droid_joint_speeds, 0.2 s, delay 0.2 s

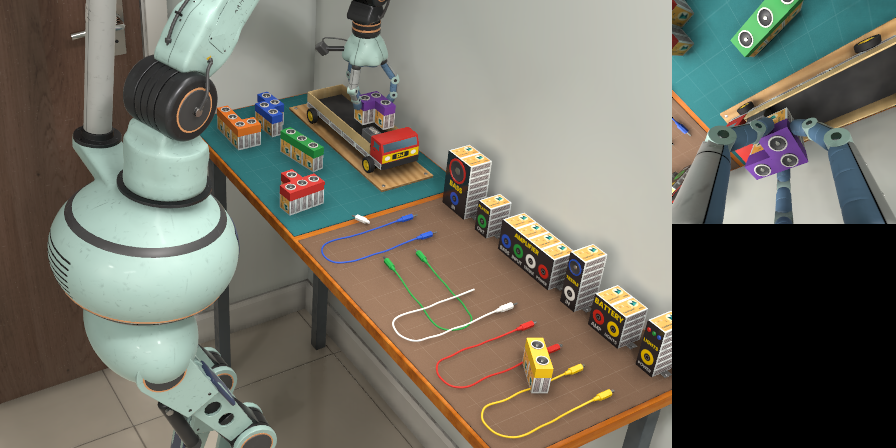R joints -20 31 97 -5 46 -9, 478 174 138, 0 -2 -100, 85 53 -1, 46, tips 0 -22 147, 14 8 147, -47 27 146. Torso joints 287. Base. Camera -560 -1417 1104, 44 70 -56, 86 -50 4

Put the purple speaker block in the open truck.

[0.01, 0.07, 0.07, -0.01, -0.14, 0.00, 0.78, 0.000, 0.000, 0.000, 0.000, 0.000, 0.000, 0.000, 0.000, 0.000, 0.000, 0.000, 0.000, 0.00]
